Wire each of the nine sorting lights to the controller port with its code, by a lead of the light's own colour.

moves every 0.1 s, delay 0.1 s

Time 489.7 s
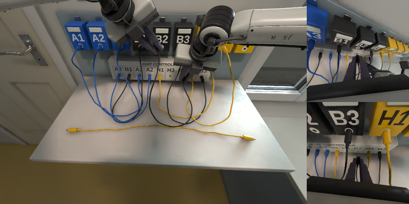C547 R530586362494586550599512492012e596516285 L505555362551571549581442501012e406515294

R499510505 L505506506501503500500
L502502502
R500500501
hold
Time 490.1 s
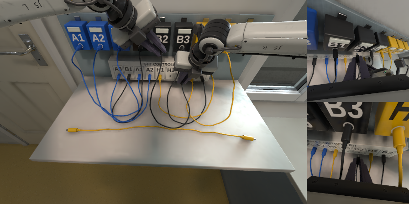C547 R530589364492586550599512496012e595518286 L507557365553570547581441496012e407516295

hold
hold
R500500503 L500500503500500499500
R500500506500500501500 L500500506e502498500
R500500507 L500500507
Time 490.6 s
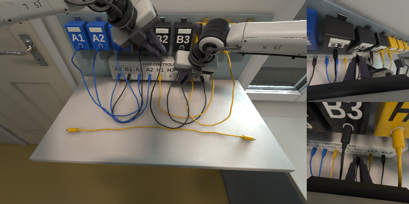C547 R530589365492586550599512495012e595518286 L507557366554570548580441496012e407516295

R500500507 L500499506
R500500509 L500500509
R500500512 L501501512
R501500518502500500500 L501501518502498500500
